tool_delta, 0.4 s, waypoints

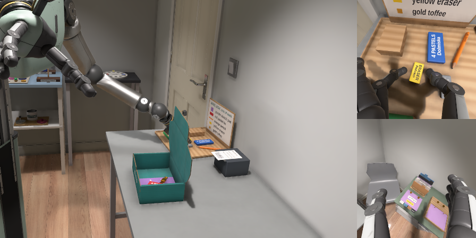R -186 135 484, 56 50 -66, -58 -34 -74, 126, tips 0 -75 145, 23 74 147, 0 74 147, -23 74 147. L 96 674 1525, 63 70 33, 42 4 -90, 39, tips 0 29 145, 23 -103 129, 0 -28 147, -23 -102 129. Base. Camera 695, 3 35 94, 100 -8 0

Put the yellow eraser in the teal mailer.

R501499502i500500500m500500500r500500500 L498500502501499501499t500500501i500500500m500502500r500500500 B500500500
